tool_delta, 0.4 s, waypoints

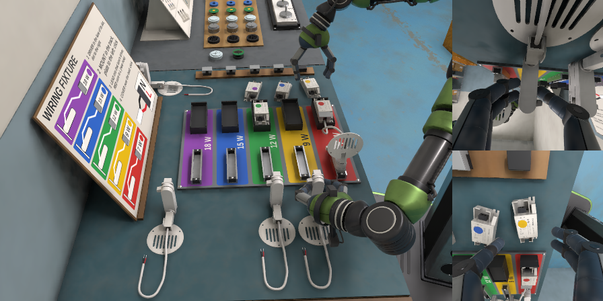R 247 704 1080, 3 97 -23, 99 0 14, 75, tips 0 -47 146, 12 46 146, -12 45 147. L 185 700 607, -3 50 87, -100 0 -3, 24, tips 0 22 146, 12 -19 147, -12 -20 147. Base. Camera 764, -2 69 73, 100 3 0

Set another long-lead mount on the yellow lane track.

R506501503500502499501t500500500i500501500m500500500 L482526465485510508481t500475488i500519493m500518493
